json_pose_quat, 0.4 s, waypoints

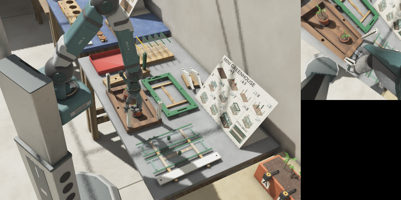R 283 -154 155, -54 27 -80, 72 -36 -60, 6, tips 15 47 121, 23 66 93, 4 71 98. Base. Camera -506 -892 1233, 59 44 -68, 63 -77 5
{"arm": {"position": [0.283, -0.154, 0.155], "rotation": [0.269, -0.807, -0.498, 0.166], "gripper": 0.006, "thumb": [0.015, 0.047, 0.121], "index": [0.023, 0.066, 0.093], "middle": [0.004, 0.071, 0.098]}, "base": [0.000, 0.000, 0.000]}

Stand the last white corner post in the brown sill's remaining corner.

{"arm": {"position": [0.283, -0.154, 0.144], "rotation": [0.270, -0.810, -0.494, 0.165], "gripper": 0.000, "thumb": [0.015, 0.056, 0.117], "index": [0.023, 0.066, 0.094], "middle": [0.005, 0.070, 0.098]}}
